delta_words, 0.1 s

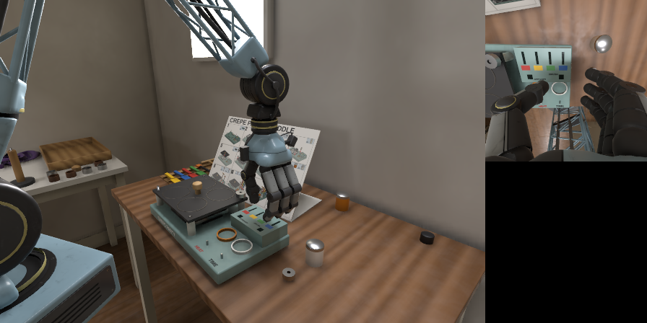R 45 329 610, 1 100 -2, 58 -2 -82, 66, tips 0 -45 176, 30 43 178, 0 44 178, -30 42 178. Base. Camera 484, -1 34 94, 100 3 0

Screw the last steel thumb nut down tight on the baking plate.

R right 23 down 6 near 47 ccw 14 open 1t500499500i500501500m500499500r500501500 B500500500
